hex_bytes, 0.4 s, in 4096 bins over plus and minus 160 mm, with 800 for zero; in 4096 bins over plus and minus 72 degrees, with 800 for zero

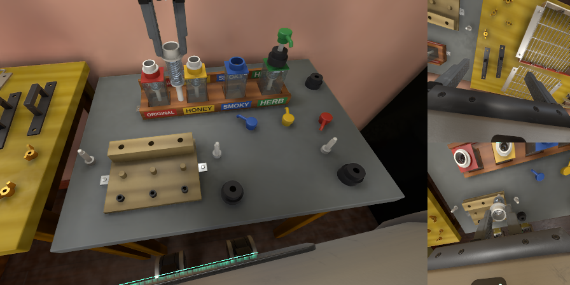R -68 170 299, 0 100 -1, 99 0 14, 26. L -439 104 220, 0 100 0, -98 0 -20, 110. Base. Head -11 56. Camera 1210, 0 83 56, 100 0 0

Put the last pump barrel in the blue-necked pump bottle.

A96BE570E800800800CFF800800800800800800000800800800800800
